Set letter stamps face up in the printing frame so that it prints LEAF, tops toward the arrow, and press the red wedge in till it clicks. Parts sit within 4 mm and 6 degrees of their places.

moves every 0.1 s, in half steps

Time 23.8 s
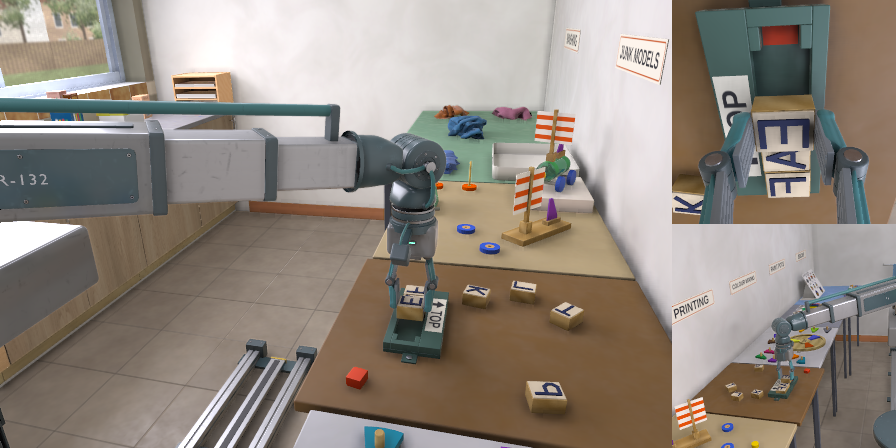C521 R525603428500600500404500529040e501543419

R500504500
hold
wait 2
R500504502
R499508504
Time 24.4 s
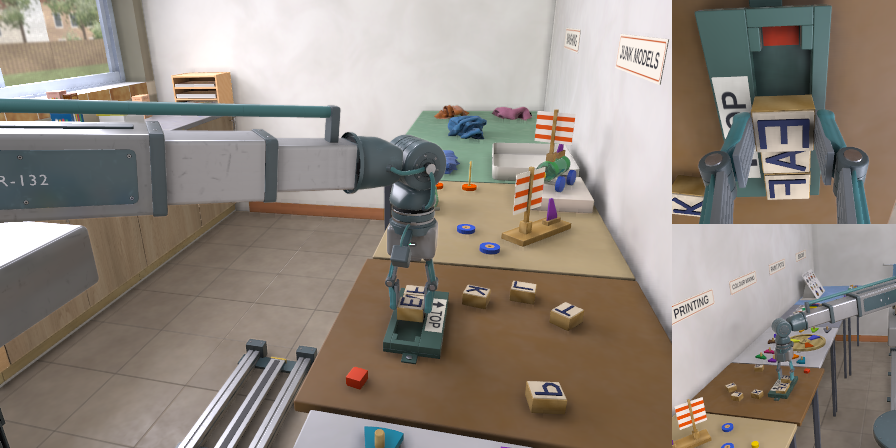C521 R525603428500600500404500528040e501543419

R501512504
R501514504
R501516504
R501516504
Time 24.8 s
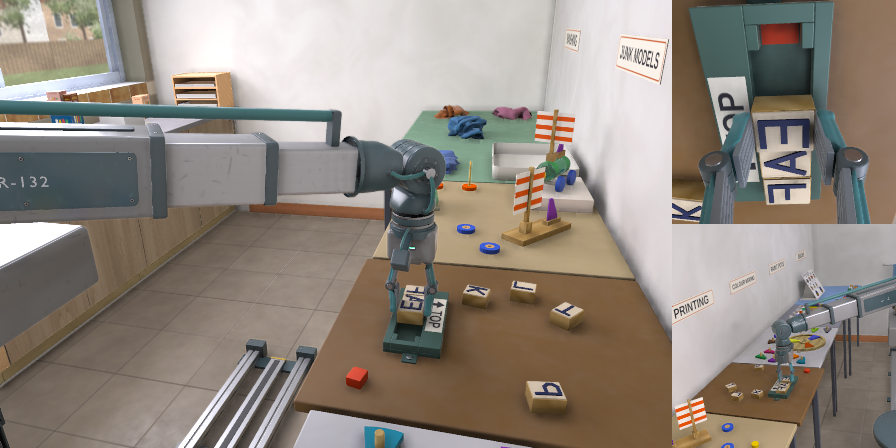C521 R525605429500600500404500528040e502545420

R501514504
R500512502
R500508500
hold
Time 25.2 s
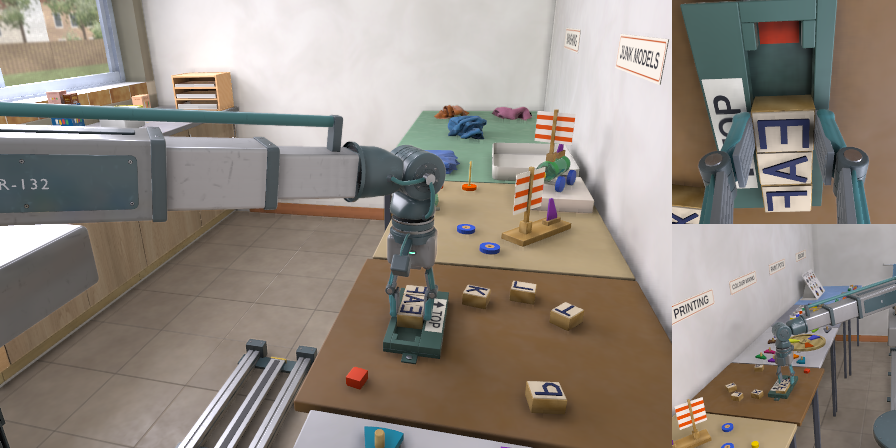C521 R525607429500600500404500528040e502547420

R500502500
hold
hold
R500502500500500500512
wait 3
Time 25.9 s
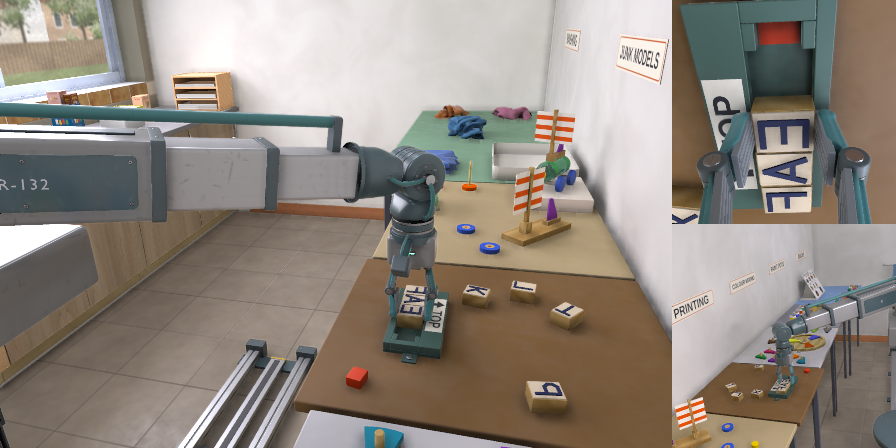C521 R525607429500600500404500528046e502547420

hold
hold
R500496500500500500508
R500482500
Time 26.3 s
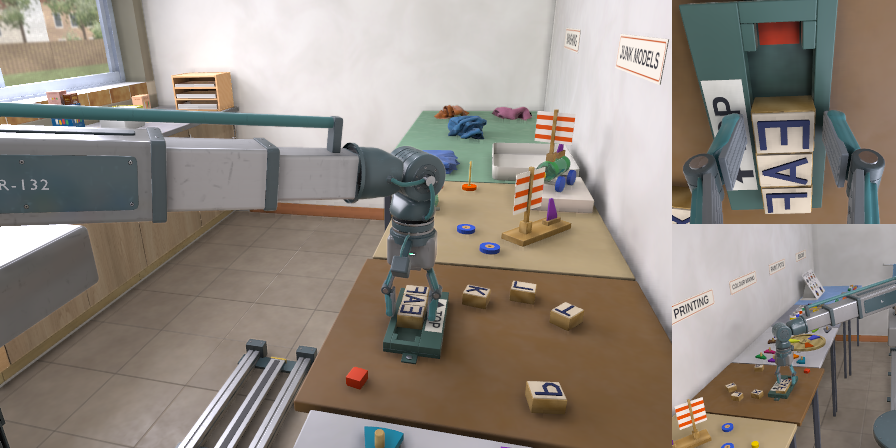C521 R525607429500600500404500528058e502547420

R502470500
R508462502
R525464509500502500500
R557474520500504500500
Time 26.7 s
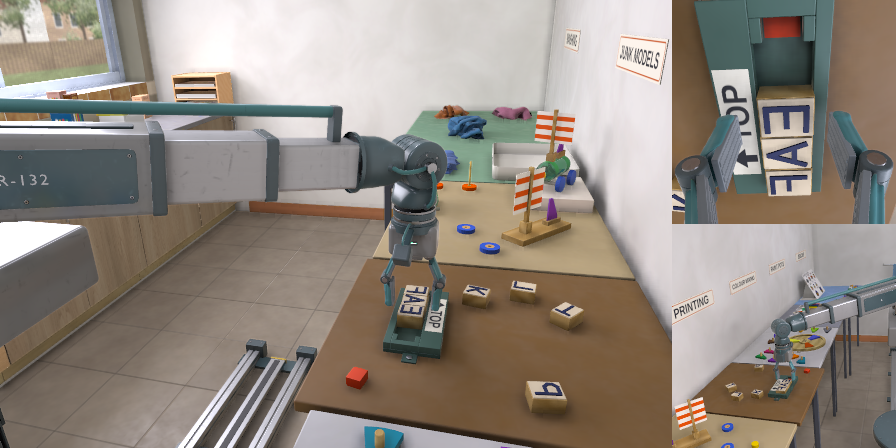C521 R526602430500600500404500529060e503543421

R593486533500508500500
R626496544500510500500
R648500553500512500500
R658500557500512500500
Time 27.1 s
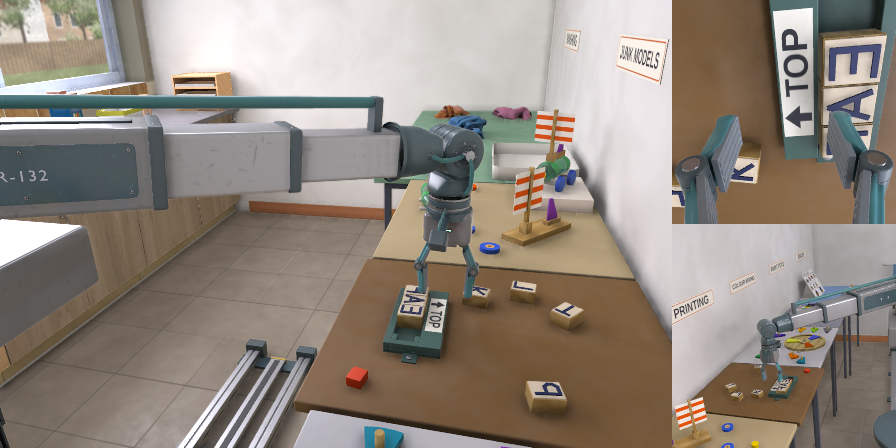C521 R543601436500600500406500533060e519541427

R662500557500514500500
R658500557500514500500
R645502552500512500500
R614510542500508500500
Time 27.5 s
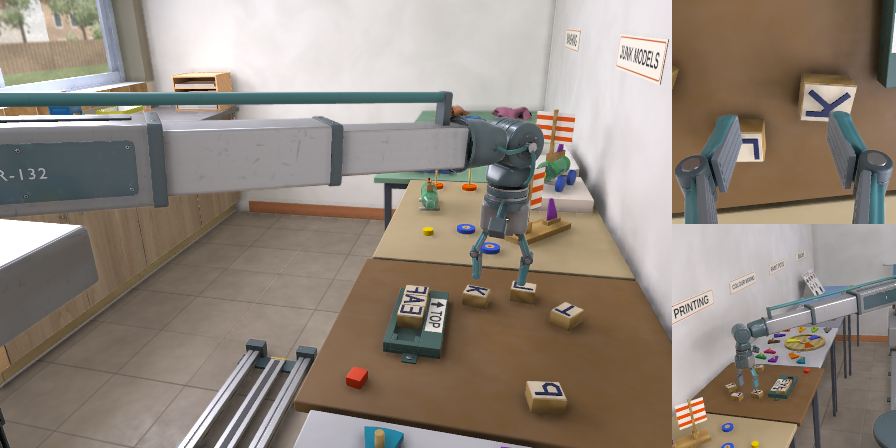C521 R567601445499600500408499540060e544542436

R578518528500506498500
R544524515
R519524506
hold
